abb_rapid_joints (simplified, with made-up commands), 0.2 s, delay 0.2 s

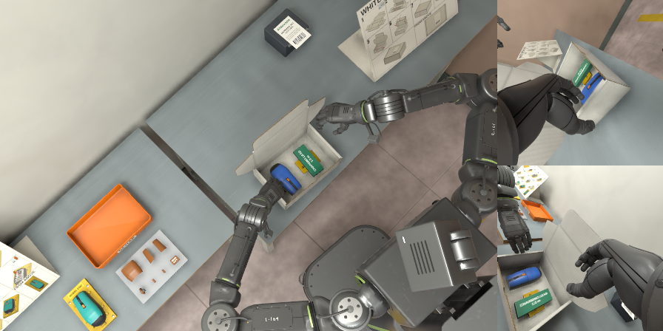R joints 84 59 -73 129 71 -56 44, 467 -92 274, 8 26 -96, 81 54 22, 32, tips 13 17 105, 18 61 105, 3 61 105, -10 62 102, -23 64 92. L joints 80 62 -97 119 85 -37 -41, 459 140 107, 34 0 -94, -1 100 -1, 41, tips 13 -13 105, 18 -65 105, 4 -67 105, -10 -67 102, -23 -68 92. Torso joints 714. Base. Camera 204 314 1540, 25 -12 -96, -63 -77 -7
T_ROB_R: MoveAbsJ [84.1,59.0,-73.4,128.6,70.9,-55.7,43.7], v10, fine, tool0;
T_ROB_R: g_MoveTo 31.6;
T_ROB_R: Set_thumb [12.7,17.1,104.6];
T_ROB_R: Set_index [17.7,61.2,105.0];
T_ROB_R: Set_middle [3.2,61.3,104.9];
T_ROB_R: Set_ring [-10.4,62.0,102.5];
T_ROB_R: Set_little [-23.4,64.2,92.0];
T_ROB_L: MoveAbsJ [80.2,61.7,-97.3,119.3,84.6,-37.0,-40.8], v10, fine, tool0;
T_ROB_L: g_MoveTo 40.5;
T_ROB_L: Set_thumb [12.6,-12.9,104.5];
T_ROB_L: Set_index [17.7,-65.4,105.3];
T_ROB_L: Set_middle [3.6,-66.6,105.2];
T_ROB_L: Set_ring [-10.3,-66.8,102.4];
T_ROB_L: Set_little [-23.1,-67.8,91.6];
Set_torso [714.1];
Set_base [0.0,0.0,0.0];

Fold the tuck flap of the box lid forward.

T_ROB_R: MoveAbsJ [90.0,42.1,-72.3,118.7,58.1,-63.2,69.1], v400, fine, tool0;
T_ROB_R: g_MoveTo 32.0;
T_ROB_R: Set_thumb [12.3,16.9,104.3];
T_ROB_R: Set_index [17.7,62.0,104.8];
T_ROB_R: Set_middle [3.6,61.0,105.0];
T_ROB_R: Set_ring [-10.4,61.8,102.4];
T_ROB_R: Set_little [-23.4,64.1,92.0];
T_ROB_L: MoveAbsJ [78.3,61.7,-98.1,118.1,83.5,-35.2,-42.4], v40, fine, tool0;
T_ROB_L: g_MoveTo 39.8;
T_ROB_L: Set_thumb [12.9,-12.6,104.0];
T_ROB_L: Set_index [17.4,-65.4,105.0];
T_ROB_L: Set_middle [3.6,-65.3,105.9];
T_ROB_L: Set_ring [-10.4,-66.3,102.4];
T_ROB_L: Set_little [-23.3,-68.6,91.7];
Set_torso [713.2];
